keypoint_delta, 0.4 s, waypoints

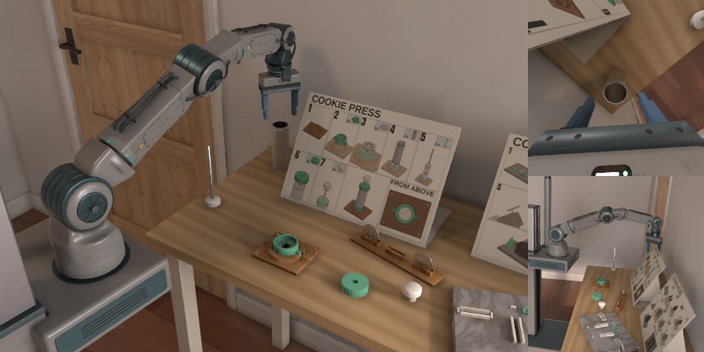R 27 708 1532, 0 100 -1, -96 0 -28, 74. Base. Camera 887, -1 52 86, 100 3 0

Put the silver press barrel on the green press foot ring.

R501560500500501500500501499 B500500500
